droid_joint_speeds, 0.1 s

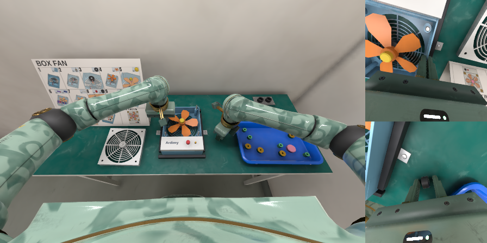R joints 57 43 -75 110 89 -104 53, 413 -184 17, 0 1 -100, 70 -72 0, 33. L joints 66 22 -76 93 96 -112 102, 470 78 51, 0 0 -100, 2 100 0, 3. Torso joints 293. Base. Camera 153 -1 564, 53 -1 -85, -2 -100 0

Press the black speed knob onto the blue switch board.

[0.00, 0.00, 0.00, 0.01, 0.00, -0.01, 0.01, 0.66, 0.00, 0.01, 0.00, 0.01, 0.00, 0.00, 0.00, 0.86, 0.000, 0.000, 0.000, 0.00]
